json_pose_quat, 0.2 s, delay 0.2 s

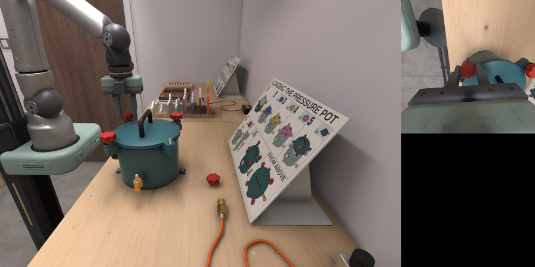R 379 -102 166, 0 0 -100, 99 11 0, 36. Base. Camera 618 -741 396, 0 91 -42, 100 1 1
{"arm": {"position": [0.379, -0.102, 0.166], "rotation": [0.000, -0.667, -0.745, -0.002], "gripper": 0.036}, "base": [0.000, 0.000, 0.000]}

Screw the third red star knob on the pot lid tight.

{"arm": {"position": [0.378, -0.104, 0.167], "rotation": [0.002, -0.915, -0.403, 0.001], "gripper": 0.029}}
